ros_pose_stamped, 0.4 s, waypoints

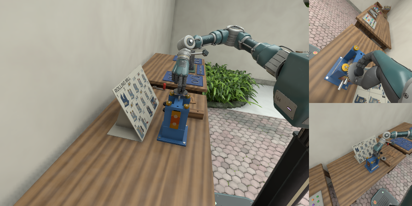R 469 -189 1010, 0 0 -100, 10 99 0, 29, tips 15 25 124, 25 68 126, 6 69 126, -10 43 56, -22 42 51. Base. Camera 533 618 1362, 7 -87 -49, -99 -12 8
pose: {position: {x: 0.4687, y: -0.1888, z: 1.0100}, orientation: {x: -0.050, y: -0.999, z: 0.001, w: 0.002}}
gripper: {position: 0.0292}
thumb: {thumb_x: 0.0146, thumb_y: 0.0245, thumb_z: 0.1243}
index: {index_x: 0.0252, index_y: 0.0681, index_z: 0.1260}
middle: {middle_x: 0.0062, middle_y: 0.0693, middle_z: 0.1260}
ring: {ring_x: -0.0102, ring_y: 0.0433, ring_z: 0.0558}
little: {little_x: -0.0218, little_y: 0.0418, little_z: 0.0512}
base: {forward: 0.0000, left: 0.0000, turn_left: 0.000}

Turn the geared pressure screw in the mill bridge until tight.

pose: {position: {x: 0.4716, y: -0.1866, z: 1.0127}, orientation: {x: 0.390, y: -0.921, z: -0.002, w: 0.001}}
gripper: {position: 0.0371}
thumb: {thumb_x: 0.0146, thumb_y: 0.0204, thumb_z: 0.1243}
index: {index_x: 0.0240, index_y: 0.0730, index_z: 0.1257}
middle: {middle_x: 0.0062, middle_y: 0.0731, middle_z: 0.1257}
ring: {ring_x: -0.0101, ring_y: 0.0402, ring_z: 0.0642}
little: {little_x: -0.0210, little_y: 0.0395, little_z: 0.0584}
base: {forward: -0.0001, left: 0.0000, turn_left: 0.001}
